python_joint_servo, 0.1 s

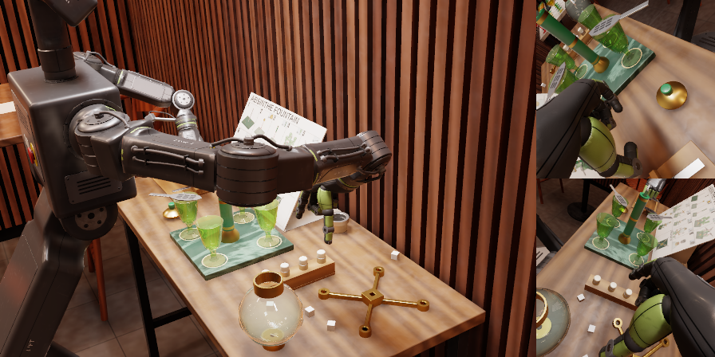R joints 97 69 -109 87 134 -79 -73, 395 -333 220, -26 2 -97, 5 100 0, 72, tips 15 -12 123, 15 106 123, 6 43 74, -10 40 66, -21 40 59. L joints 73 68 -101 92 124 -62 -97, 377 310 92, 0 -1 -100, 23 97 -1, 28, tips 16 -17 107, 16 -77 108, 6 -44 74, -10 -40 66, -21 -39 59. Torso joints 440. Base. Camera -186 -1270 858, 42 80 -43, 87 -49 -7
right.servo_j([1.688, 1.198, -1.901, 1.513, 2.333, -1.386, -1.276])
right.gripper.move(0.072)
right.move_thumb(0.015, -0.012, 0.123)
right.move_index(0.015, 0.106, 0.123)
right.move_middle(0.006, 0.043, 0.074)
right.move_ring(-0.010, 0.040, 0.066)
right.move_little(-0.021, 0.040, 0.059)
left.servo_j([1.281, 1.191, -1.755, 1.602, 2.168, -1.091, -1.693])
left.gripper.move(0.028)
left.move_thumb(0.016, -0.017, 0.107)
left.move_index(0.016, -0.077, 0.108)
left.move_middle(0.006, -0.044, 0.074)
left.move_ring(-0.010, -0.040, 0.066)
left.move_little(-0.021, -0.039, 0.059)
torso.move(0.440)
base.move(0.000, 0.000, 0.000)

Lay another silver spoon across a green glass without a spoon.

right.move_thumb(0.015, -0.011, 0.123)
right.move_index(0.016, 0.105, 0.124)
right.move_middle(0.006, 0.043, 0.075)
left.servo_j([1.211, 1.161, -1.720, 1.377, 2.252, -1.086, -1.771])
